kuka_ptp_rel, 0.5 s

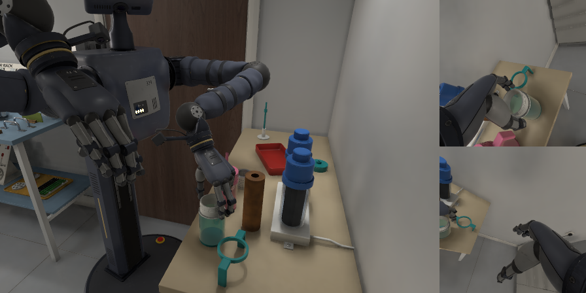R joints 15 106 11 121 97 -73 35, 425 -373 334, 0 0 -100, 100 0 0, 96, tips 15 -12 123, 21 106 124, 4 106 125, -13 107 122, -28 104 102. L joints 93 2 -100 103 53 -77 90, 459 -134 113, 0 0 -100, -95 32 0, 77, tips 16 -1 124, 24 -93 125, 6 -93 126, -10 -41 62, -22 -40 56. Torso joints 670. Base. Camera 749 -592 524, -46 78 -42, 86 51 1

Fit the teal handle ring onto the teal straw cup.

R: PTP_REL {A1 -0.09, A2 -0.03, A3 -0.03, A4 -0.09, A5 -0.03, A6 0.06, A7 -0.08}
L: PTP_REL {A1 2.69, A2 -1.81, A3 4.02, A4 -4.85, A5 4.54, A6 -2.95, A7 -2.17}
L: GRIP(88.6)
L: SET_thumb({thumb_x -1.0, thumb_y 5.7, thumb_z 0.0})
L: SET_index({index_x 0.0, index_y -5.7, index_z 0.0})
L: SET_middle({middle_x 0.0, middle_y -4.7, middle_z 0.0})
L: SET_ring({ring_x 0.1, ring_y 0.0, ring_z 2.1})
L: SET_little({little_x 1.2, little_y 0.1, little_z 2.8})
